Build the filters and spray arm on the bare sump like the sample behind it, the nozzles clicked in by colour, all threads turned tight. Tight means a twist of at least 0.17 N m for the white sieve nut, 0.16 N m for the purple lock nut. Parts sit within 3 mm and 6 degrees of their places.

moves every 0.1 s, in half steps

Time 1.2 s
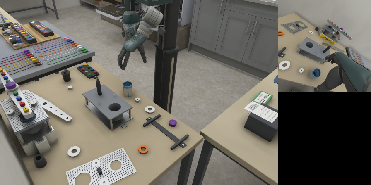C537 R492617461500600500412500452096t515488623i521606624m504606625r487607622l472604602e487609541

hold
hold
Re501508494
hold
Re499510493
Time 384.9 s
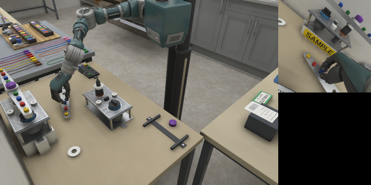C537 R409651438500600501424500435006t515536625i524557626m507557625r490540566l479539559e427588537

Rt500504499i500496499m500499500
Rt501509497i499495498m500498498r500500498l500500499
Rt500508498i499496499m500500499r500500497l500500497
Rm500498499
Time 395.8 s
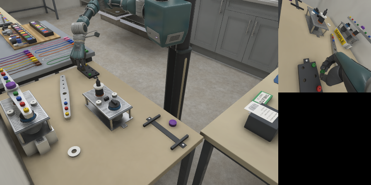C537 R416649506500600501491501400008t515534624i524557625m507558624r490542556l478541551e435580607

R486496399500540503500
R484498400500538503500
R484498400498538501500
R484500400500538500500
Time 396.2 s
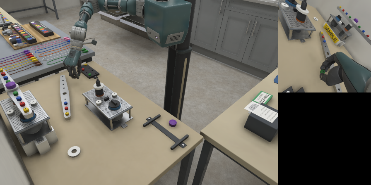C537 R413648485500600501464501407008t515534624i524557625m507558624r490543556l478541551e426580588

R484500400500540500500
R486502399500540503500e484510393
R486502399500538503500e491508389
R486504402501538502500e499510383
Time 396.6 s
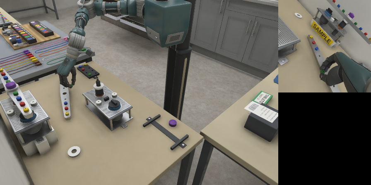C537 R409648464500600501440501420008t515534624i524557625m507558624r490543556l478541551e423582565

R485506407500536500500e506514393
R490512426498528501500e510516410
R493514449500520503500
R498512476500512503500
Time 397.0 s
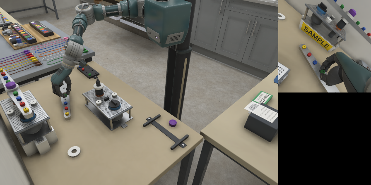C537 R407651448501600501425501434008t515534624i524557625m507558624r490543556l478541551e424585547

hold
hold
hold
R500502503497500500500
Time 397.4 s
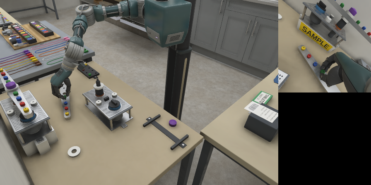C537 R407651447500600500423500436008t515534624i524557625m507558624r490543556l478541551e425585545

R499502506493500498500t500507499
R499502506t500506499i499497499m499497499
R501502502t500505499r500500501
R503504498
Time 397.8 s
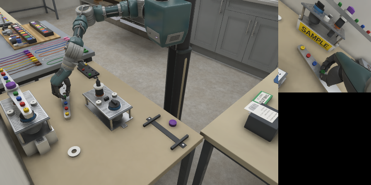C537 R406652448501600497423499436009t515534625i523557625m506558625r490543556l478541551e424587548

Rt501505498m500498499l500500501
R503502500i500498499r500499501
hold
hold
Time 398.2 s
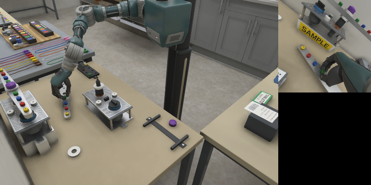C537 R406652448501600497423499436009t515534624i524558625m506558624r490542557l478541552e424587547

Rt500504499r500500501
R504500499501500502500l501499501
R506500498507500509500
R508500494512500516500
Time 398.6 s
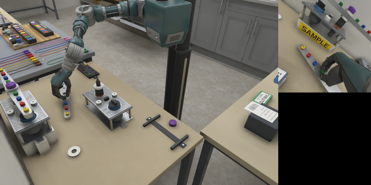C537 R406653448499600499423498436009t515534624i524558625m506558624r490542558l478541553e424587546

R506498495510500513500
R503498498505500506500
hold
R503500500
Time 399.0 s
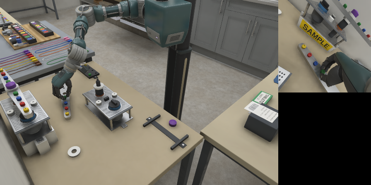C537 R406652448493600504424497436009t515534624i524558625m506558624r490542558l479540553e425586543

Rt500503500
Rt500501500i500499500m500499500
Rt500499500i500501500m500501500
Ri500502500m500502500
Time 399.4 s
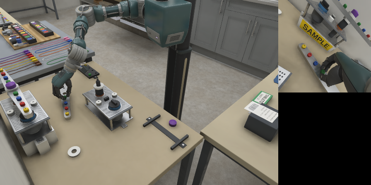C537 R407652448493600504424497436010t515533625i524558625m506558625r490542558l479540553e425586544

Rt500498500i500503500m500502500
Rt500497500i500503500m500503500
Rt500498500
Ri500502500m500503500r500499503l500500502
